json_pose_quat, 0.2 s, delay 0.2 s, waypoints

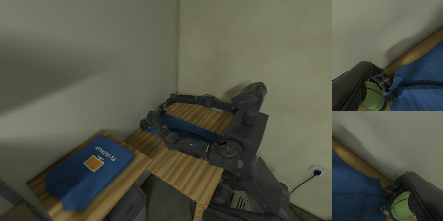R 717 -140 817, -3 0 -100, 100 3 -3, 12, tips 15 33 125, 21 60 125, 4 60 126, -12 57 122, -28 60 109. L 708 95 817, -4 -1 -100, -100 -3 4, 14, tips 15 -32 124, 21 -62 125, 4 -59 126, -12 -61 121, -28 -60 109. Base. Camera -9 787 1745, 48 -64 -60, -81 -58 -2
{"right": {"position": [0.717, -0.140, 0.817], "rotation": [0.009, -0.696, -0.718, 0.009], "gripper": 0.012, "thumb": [0.015, 0.033, 0.125], "index": [0.021, 0.060, 0.125], "middle": [0.004, 0.060, 0.126], "ring": [-0.012, 0.057, 0.122], "little": [-0.028, 0.060, 0.109]}, "left": {"position": [0.708, 0.095, 0.817], "rotation": [0.017, 0.716, -0.698, -0.012], "gripper": 0.014, "thumb": [0.015, -0.032, 0.124], "index": [0.021, -0.062, 0.125], "middle": [0.004, -0.059, 0.126], "ring": [-0.012, -0.061, 0.121], "little": [-0.028, -0.060, 0.109]}, "base": [0.000, 0.000, 0.000]}

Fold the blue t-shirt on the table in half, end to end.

{"right": {"position": [0.712, -0.140, 0.814], "rotation": [0.010, -0.696, -0.718, 0.009], "gripper": 0.000, "thumb": [0.015, 0.042, 0.125], "index": [0.021, 0.052, 0.126], "middle": [0.004, 0.051, 0.126], "ring": [-0.012, 0.048, 0.122], "little": [-0.027, 0.050, 0.109]}, "left": {"position": [0.703, 0.095, 0.813], "rotation": [0.017, 0.716, -0.698, -0.013], "gripper": 0.000, "thumb": [0.015, -0.038, 0.124], "index": [0.021, -0.055, 0.125], "middle": [0.004, -0.050, 0.125], "ring": [-0.012, -0.055, 0.121], "little": [-0.028, -0.050, 0.110]}, "base": [-0.001, 0.000, 0.000]}
